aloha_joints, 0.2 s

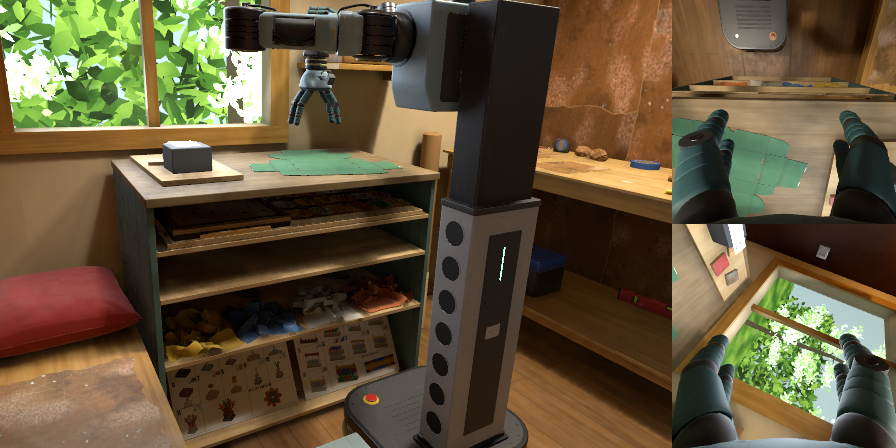R joints 106 30 -94 102 46 -27 39, 577 93 1286, 64 74 -21, -14 39 91, 112, tips 19 -66 131, 19 66 131, -19 66 131, -19 -66 131. L joints 92 62 -89 127 92 -91 -25, 383 201 1042, 0 0 -100, 0 100 0, 112, tips 19 66 131, 19 -66 131, -19 -66 131, -19 66 131. Torso joints 763. Base. Camera -887 892 1180, 82 -50 -29, -51 -86 4
[1.597, 1.081, -1.557, 2.212, 1.599, -1.588, -0.434, 1.00, 0.019, 0.066, 0.131, 0.019, -0.066, 0.131, -0.019, -0.066, 0.131, -0.019, 0.066, 0.131, 1.852, 0.529, -1.634, 1.787, 0.808, -0.464, 0.685, 1.00, 0.019, -0.066, 0.131, 0.019, 0.066, 0.131, -0.019, 0.066, 0.131, -0.019, -0.066, 0.131, 0.763, 0.000, 0.000, 0.000]

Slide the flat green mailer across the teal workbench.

[1.598, 1.079, -1.557, 2.212, 1.599, -1.590, -0.432, 1.00, 0.019, 0.066, 0.131, 0.019, -0.066, 0.131, -0.019, -0.066, 0.131, -0.019, 0.066, 0.131, 1.837, 0.640, -1.696, 1.943, 1.222, -0.905, 0.266, 1.00, 0.019, -0.066, 0.131, 0.019, 0.066, 0.131, -0.019, 0.066, 0.131, -0.019, -0.066, 0.131, 0.763, 0.000, 0.000, 0.000]
